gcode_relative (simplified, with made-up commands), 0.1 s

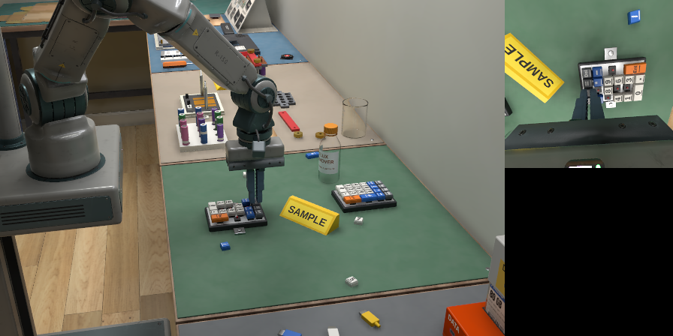R 444 -154 44, 0 0 -100, -100 1 0, 4. Base. Camera 249 -1245 652, 15 88 -44, 98 -18 -2

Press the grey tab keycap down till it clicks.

G91 G1 X-0.1 Y-0.1 Z-4.2 A0.0 B0.0 C0.0 S6.9
